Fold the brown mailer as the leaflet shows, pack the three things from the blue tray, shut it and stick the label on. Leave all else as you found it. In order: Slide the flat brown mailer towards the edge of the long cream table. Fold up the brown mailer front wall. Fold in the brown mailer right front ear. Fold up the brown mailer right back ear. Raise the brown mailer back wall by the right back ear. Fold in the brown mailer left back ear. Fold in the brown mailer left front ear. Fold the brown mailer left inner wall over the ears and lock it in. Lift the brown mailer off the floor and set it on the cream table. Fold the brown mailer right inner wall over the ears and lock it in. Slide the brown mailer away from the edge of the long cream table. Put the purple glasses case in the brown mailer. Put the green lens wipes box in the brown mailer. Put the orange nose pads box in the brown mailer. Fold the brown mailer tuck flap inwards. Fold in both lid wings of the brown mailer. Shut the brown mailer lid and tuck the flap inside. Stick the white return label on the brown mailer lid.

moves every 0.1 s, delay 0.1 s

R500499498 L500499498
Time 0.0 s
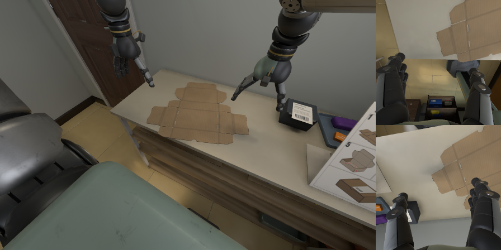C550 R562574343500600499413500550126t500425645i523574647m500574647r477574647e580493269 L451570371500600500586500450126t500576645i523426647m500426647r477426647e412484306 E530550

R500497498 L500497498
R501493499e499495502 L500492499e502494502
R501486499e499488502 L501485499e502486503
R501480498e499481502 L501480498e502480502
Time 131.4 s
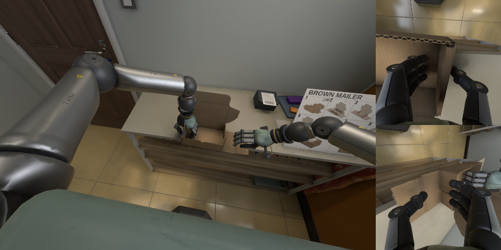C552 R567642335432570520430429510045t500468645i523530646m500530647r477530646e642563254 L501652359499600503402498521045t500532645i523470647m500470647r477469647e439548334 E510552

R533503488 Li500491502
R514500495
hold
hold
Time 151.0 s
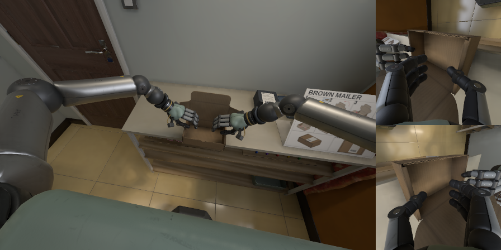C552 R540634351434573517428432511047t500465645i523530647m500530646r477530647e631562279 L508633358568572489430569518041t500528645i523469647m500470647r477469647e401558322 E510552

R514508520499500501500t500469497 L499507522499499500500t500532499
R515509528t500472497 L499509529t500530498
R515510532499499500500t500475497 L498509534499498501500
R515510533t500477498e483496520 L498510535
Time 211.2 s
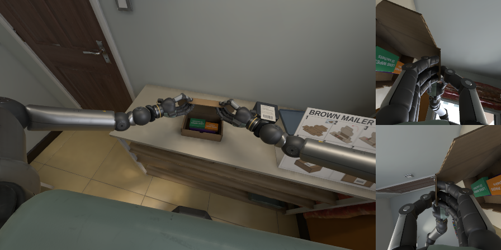C552 R540610365434509575498599487000t500488644i523505647m500504645r477504645e637567264 L505607371586508550502401513000t500510645i523494646m500495647r477495646e383561307 E510552

R500508497527500496500 L500514496527500496500e520532508
R500509498527500496500 L500513497526500496500e524532509
R500508500527500496500 L500513499526500496500
R501508501527500496500 L500512500527500496500
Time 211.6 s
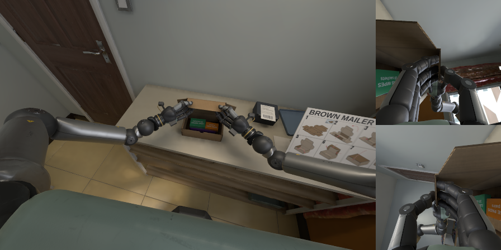C552 R540614364434483573504596526000t500489644i523504647m500505645r477505645e631580266 L505612371586483549496403474000t500510645i523494646m500495647r477495646e390574310 E510552

R501507501525500496500 L500512499525500496500
R500504500515501498500 L500508498516500498500
R500500499 L500504498
R500498499501500500500 L500502497
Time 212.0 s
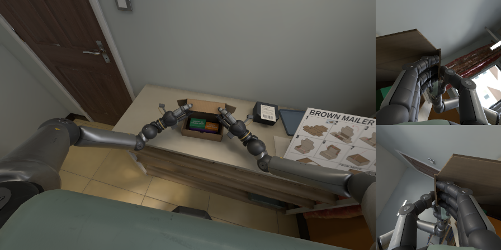C552 R540616364433466566508585552000t500489644i523504647m500504645r477505645e623591270 L505614371584466542491415448000t500510645i523494646m500495647r477495646e400586310 E510552

hold
Lt500481490r500505498
R500497500499500500500t500510496i500493497 L500502498498500501500t500486493i500506497m500506497r500503498
R500494500490500502500t500503499i500498499m500498499r500499499 L500498500490500502500t500495498i500502499m500502499r500501499
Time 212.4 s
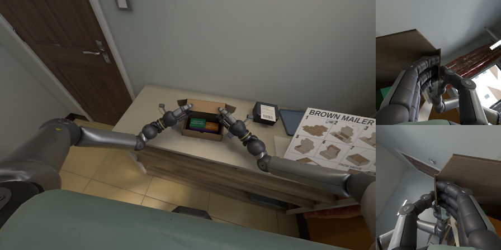C552 R540616365433466566508585552000t500489644i523504647m500504645r477505645e622591270 L505614371584466542492415448000t500510645i523494646m500495647r477495646e400586311 E510552

R501490501481500503500t500499500i500501500m500501500r500501500 L500494501481500503500t500501500i500499500m500499500r500499500
R501488501477500504500e520470495 L500491501476499504500
R500488502476500504500t500499500m500501500r500501500 L500491502475499504500t500500499i500499500m500499500
R500489503475500504500i500500499r500501500 L500491503475500504500t500499499i500498500m500498500r500498500e483468499
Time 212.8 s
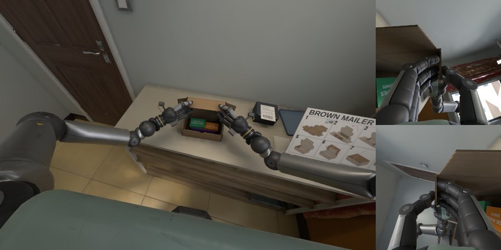C552 R541613366434482573504596527001t500487644i523506647m500506646r477506645e629583268 L505612373585482550496404474002t500514646i523493646m500494647r477495646e393578310 E510552

R501490503475500503500t500497499i500502499m500503499r500503500 L500490503475500504500t500500499i500496500m500496500r500496500
R502489503476499503500t500493500i500508499m500509500r500509500 L499489504475500504500t500504499i500493500m500492500r500492500
R502489503476499504500t500489500i500516499m500513501r500513501 L498489505476500504500t500508499i500490501m500488500r500489501
R503488503475500504500t500491501i500517499r500511501 L497488505475500504500t500510498i500490500m500489500r500489501
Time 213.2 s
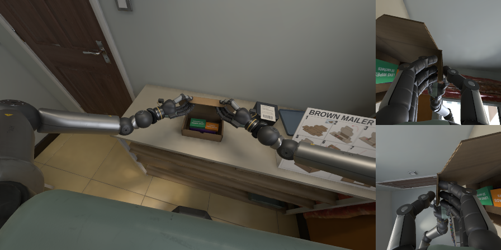C552 R541609368434506575498600490011t500483644i523511646m500512645r477511645e635571265 L505608374586506551501401510012t500518646i523488646m500488647r477489646e386565309 E510552

R506487500475500504500t500495501i500509501m500507501r500507501 L494486502475500504500t500509499i500493500r500492501
R517482489476500504500t500499501i500502501 L480481494475500504500t500504500
R528479479477500503500 L467478489476499504500t500499500
R530484482476501504500t500501500i500498500e508483483 L466482492476498503500e483475480
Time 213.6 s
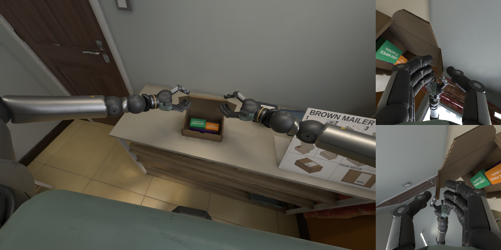C552 R546603365434528569492589456026t500477645i523523647m500520646r477520646e640560260 L499603373585529545507411545029t500526645i523479647m500480647r477480647e380554304 E510552

R526493493476502505500e504479494 L473491500475498503500t500497500
R524501503475502505500e499481507 L479500510475497503500
R522503508475503505500e497485513 L482503515475497503500
R520506508476503505500 L483505514475497503500
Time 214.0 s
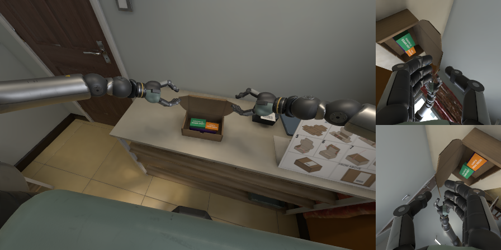C552 R558601364433547557485567427025t500477645i523521647m500521646r477520646e643550256 L488600375581547534508433574026t500523645i523479647m500479647r477480647e375545299 E510552

R520503508476503505500 L483502513475496502500
R519504506476503504500 L483503511476496502500
R519504507476503504500 L484503512476497503500
R518506509476503503500 L486505514476498504500
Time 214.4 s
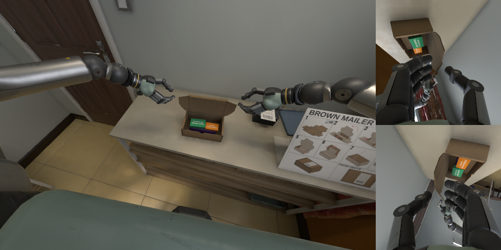C552 R567604367432560541477536410025t500477645i523521647m500521646r477520646e640547262 L481603381578560518505464593026t500523645i523479647m500479647r477480647e379541304 E510552

R514508513477501501500 L491507516478499506500
R499512517482496494500 L507511515484504511500
R486513519488491489500 L520512513492509514500
R486508512494492491500 L518507508497508511500
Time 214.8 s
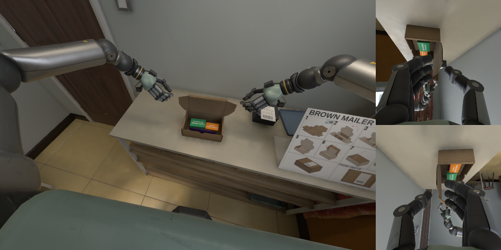C552 R569609372433572520479508402025t500477645i523521647m500521646r477520646e631543278 L480608387569572498511493599026t500523645i523479647m500479647r477480647e393537316 E510552

R494502503498497496500
hold
hold
hold
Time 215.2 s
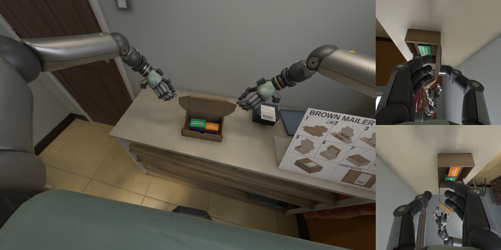C552 R567610374437576514484505401025t500477645i523521647m500521646r477520646e622539287 L482609388564577494516495599026t500523645i523479647m500479647r477480647e404533322 E510552

hold
R501501501 L501501501
R500501501 L501501500
hold
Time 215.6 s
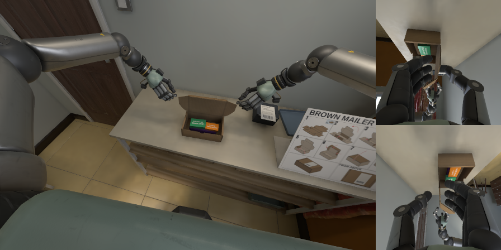C552 R567610375437576514484505401025t500477645i523521647m500521646r477520646e622539287 L483609389564577494516495599026t500523645i523479647m500479647r477480647e404533322 E510552

hold
R500499498
hold
R500501499t500502500i500499500m500499500r500499500 L501500499i500501500m500502500r500501500
